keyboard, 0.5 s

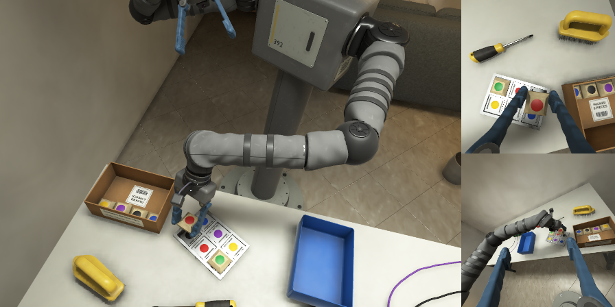R -36 404 675, 19 50 -85, -91 41 3, 124. L -69 759 352, -18 93 -32, -83 3 56, 48. Camera 853, 5 78 62, 100 -7 0

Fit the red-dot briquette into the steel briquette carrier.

L> d25 f45 s27 k2 e4 x11
